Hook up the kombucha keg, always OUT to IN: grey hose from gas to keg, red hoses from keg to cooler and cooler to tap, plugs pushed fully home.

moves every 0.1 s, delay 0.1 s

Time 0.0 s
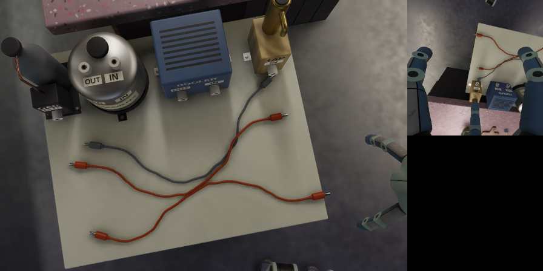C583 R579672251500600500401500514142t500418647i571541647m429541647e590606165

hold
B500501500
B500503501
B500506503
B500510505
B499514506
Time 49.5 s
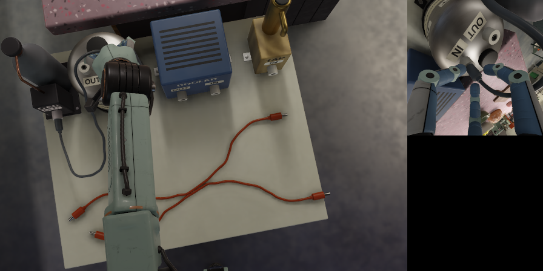C583 R451719320471584545467447578034t500475647i522512646m478512646e480641209

Rt500501500
R500499499t500499500i502502500m499501500
R501496497
R503492493i502502501
R507485486500500498500
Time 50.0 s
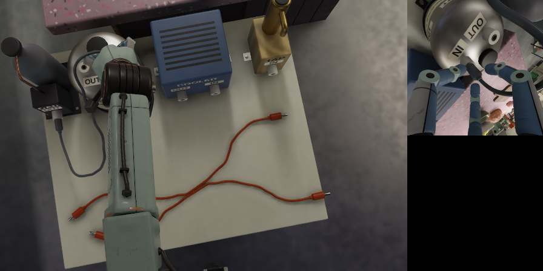C583 R452718319471584545467447578036t500474647i524514646m478513646e480639208

R512480480499499496500i500501501
R522486477498495490500
R531496476497490483500i499499500
R533506479496488479500i498498499
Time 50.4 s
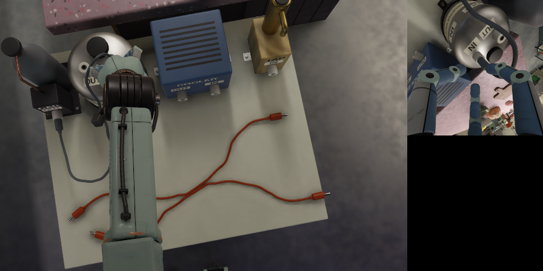C583 R461712309481589542454454576037t500474647i524515647m478513646e482630201

R534511482495487477500
R534514485494487477500
R535516486494487477500
R536518488493487477500
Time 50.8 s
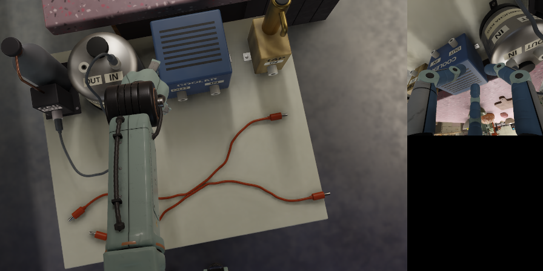C583 R474717303501594534432475569036t500474647i523513646m478513646e483629200

R537520489492488477500
R538522490491488477500
R538523491490489477500
R537524493490489478500
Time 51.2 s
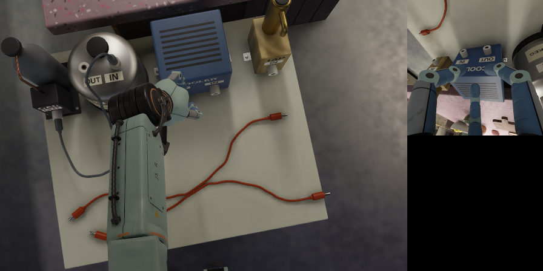C583 R493727297529593524416512553036t500474647i523513646m478513646e482633203

R537524495490489479500
R537525495489489479500
R537526496488488478500
R534526497488488479500
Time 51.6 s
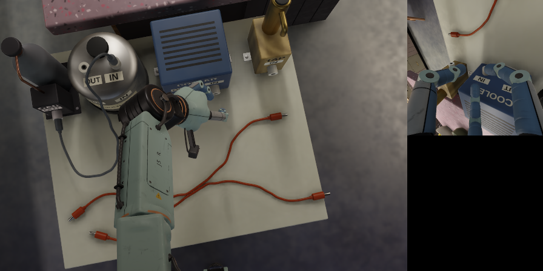C583 R507735295550585518417541537036t500474647i523513646m478513646e483638207

R533525498488488479500
R533526499488488479500
R532527501488488480500
R533530502488489481500
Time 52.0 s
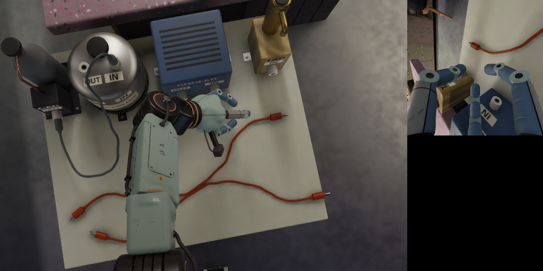C583 R524747294573567514432572509036t500474647i523513646m478513646e483652217

R533532502489490482500
R529531502492493487500
R523529503495497492500
R515521502497499496500
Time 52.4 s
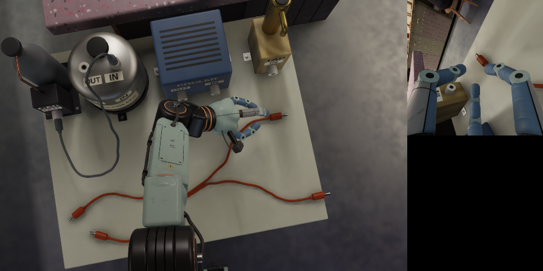C583 R537760295583554514447584492036t500474647i523513646m478513646e486666223

R508513501
R503506500
hold
hold
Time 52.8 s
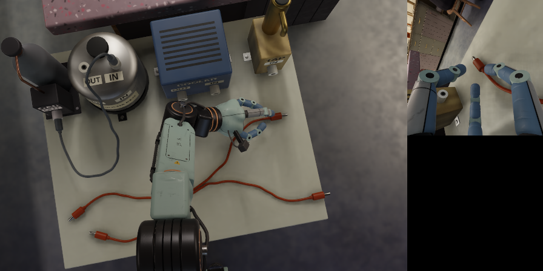C583 R539764295584553514448585491036t500474647i523513646m478513646e487670224

hold
R507502502
R514505503
R518507502500499500500
R517508502
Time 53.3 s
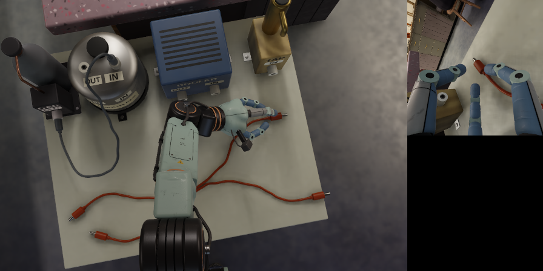C583 R543765296584553514448585491036t500474647i523513646m478513646e490671225

R512509501
R507509501
R503507501
R501506501t500505500i496498500m504498500
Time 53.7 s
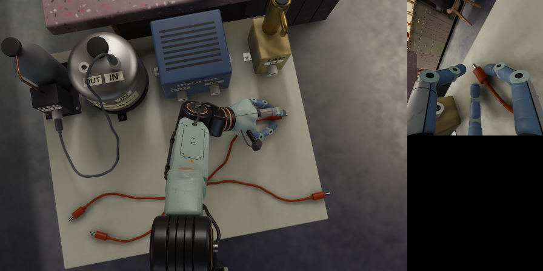C583 R548768296584553514448585491036t500474647i523513646m478513646e492674226

R500505500
R500505500t500505500m504498500
R500505500t500505500i496499501m504499501
R500505500t500505500i496500501m504500501
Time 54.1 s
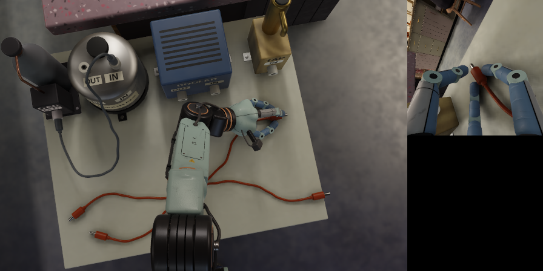C583 R548770297584553515448585491025t500480647i519508646m481508646e492676226

R500505500t500505500i496501501m504500501
Rt500505500i495501500m505500500
Rt500505500i494501500m505501500
Rt500503500i498504500m501503500
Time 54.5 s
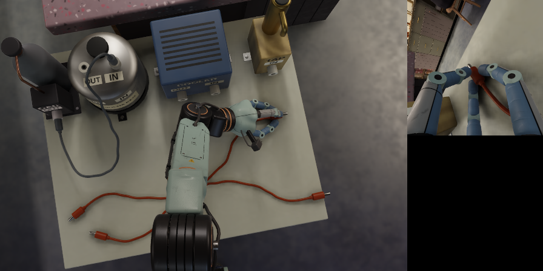C583 R548771297584553515448585491016t500485647i516505646m485505646e492676226

R501503500t500503498i494501498m506501498
Rt500506496i490499496m510498496
Rt500507496i490498496m511498496
Rm510498496
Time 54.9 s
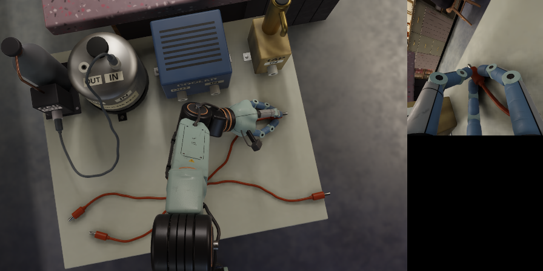C583 R548771297584553515448585491014t500486646i515504646m485504646e492676226

Ri490499496
hold
Rt500508496i488498495m511497495
R500498500t500511495i485496493m515495493
R500492499501500500500i484496492m515495492
R500482498500498502500i485495492m516494492
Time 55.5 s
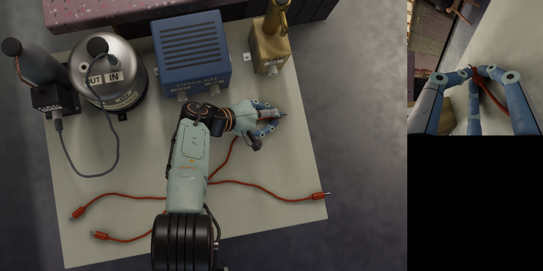C583 R548770297584553515448585491012t500488646i515505646m486505646e492675226

R499475494499496504500m516493491
R497474487496492508500i485494492
R495479481492488513500
R494484479492485515500t500508495
